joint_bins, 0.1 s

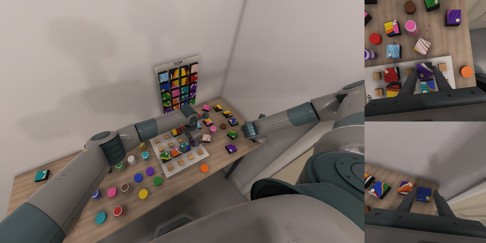R joints 71 73 -125 112 -156 77 -34, 407 -641 867, 18 -65 -74, -96 -27 0, 57. L joints 60 -13 -91 67 -119 72 -3, 511 -274 874, 2 -21 -98, -99 -10 0, 49. Torso joints 864. Base. Camera 126 -34 1585, 59 -25 -77, -39 -92 0

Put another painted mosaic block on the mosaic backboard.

128 128 128 128 128 128 128 114 128 129 128 129 128 128 128 78 128 128 128 128
